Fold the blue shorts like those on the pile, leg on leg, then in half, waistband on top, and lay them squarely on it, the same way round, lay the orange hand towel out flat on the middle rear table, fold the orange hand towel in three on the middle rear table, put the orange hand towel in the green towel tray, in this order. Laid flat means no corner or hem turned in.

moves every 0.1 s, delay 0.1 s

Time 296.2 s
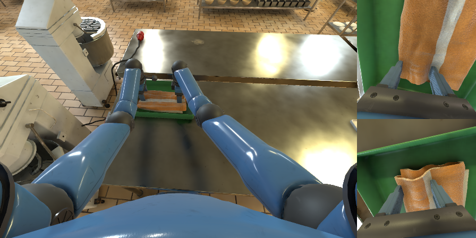C557 R503672401501600509494509401064e528607321 L447672405501599510494510401064e447617320 E500557

R500495502503500500500 L501495501502501500500
R500487501505500500500 L501487501503501500500
R500480500507500500500 L501482499504500500500
R500475497508500500500 L500479497505500500500
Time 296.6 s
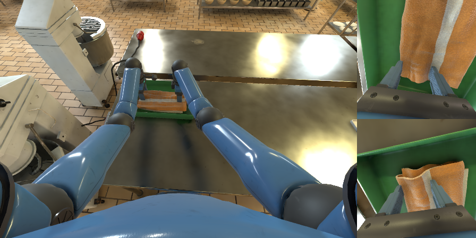C557 R503669400501599512494512401064e529611318 L447669405501599512493512401064e447618318 E500557

R502473492509500500500 L498477495507500499500
R506472488510500500500 L497475493509500499500
R511472484511500499500 L494475490510500499500
R514472481511500499500 L492475489510500500500
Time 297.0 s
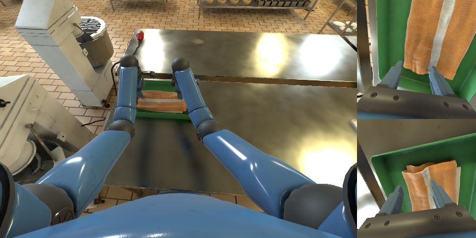C557 R505658398501597526494526404064e531622310 L447659403502597523493523403064e446624313 E500557

R517475480512500499500 L490476487510500500500
R519478480512500499506 L488477486511500499505
R520480480510500499500 L487479485511500499500
R522482481509500499511 L486481485510500499510
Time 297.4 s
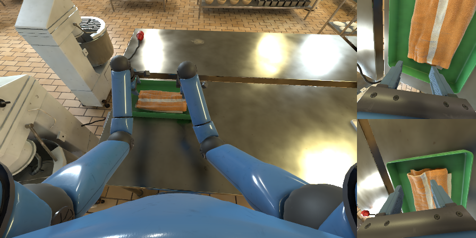C557 R511647389502590543494543410064e534633299 L442649397502592538494538408064e444632304 E500557

R524484482509500499500 L483483485510500499500
R525486482509500499515 L482485486510500500514
R526488483508500499500 L481486485509500500500
R526490484508500499503 L480487485509500499504
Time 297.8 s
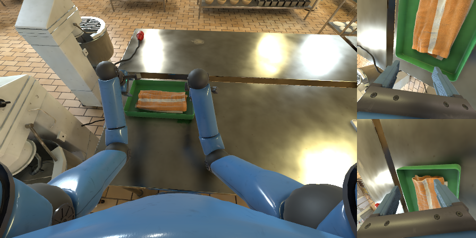C557 R522639381503583555495555417079e540641289 L435641391503585553494553415078e441638296 E500557

R525492484507500499500 L481490486508500499500
R524493485506501500500 L482492487507500500503
R522495488506500500500 L483493488507500500500
R519497490505500499500 L484495490506500500500
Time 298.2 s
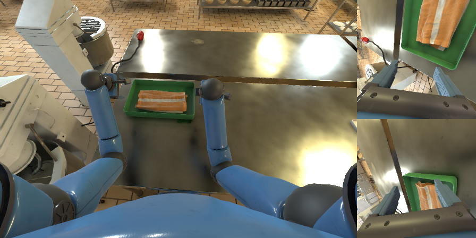C557 R533635374504577564495564423082e545646281 L427636384504578563494563422085e437643289 E500557

R511499494 L491497494
R503500498501500500503
hold
L500500501
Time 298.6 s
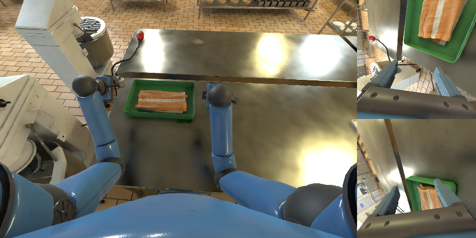C557 R538635371504573568495568427082e548648276 L422634382504574567494567426085e436644285 E500557

R500500500
hold
hold
hold
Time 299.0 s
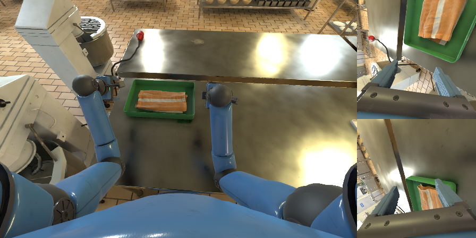C557 R538635371504574568495568427085e548648276 L422634382504574567494567426085e436644285 E500557

hold
E493498
E473491
E444481
E412470
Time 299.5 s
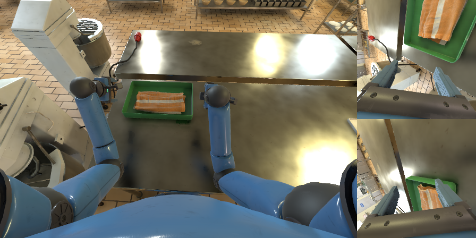C557 R533635372502574568498568426085e546648277 L417635379502574567497567426085e434644283 E498557

E384460
E363452
E351448
E350448
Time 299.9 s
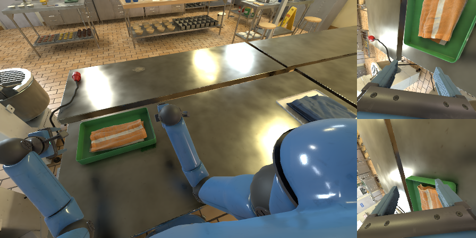C548 R469638370472574562530568433085e522651291 L362637326473574561530567432085e419647247 E472548

E361452
E381459
E410469
E444481
